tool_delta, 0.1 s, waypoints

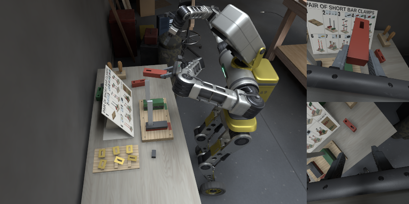R 85 695 1172, -39 91 16, 36 0 93, 61. L 54 768 932, -88 44 17, 19 0 98, 42. Base. Camera 1102, 0 74 68, 100 1 0

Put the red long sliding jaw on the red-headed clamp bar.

R500501500500500500500 L501501500499500501460 B491499571
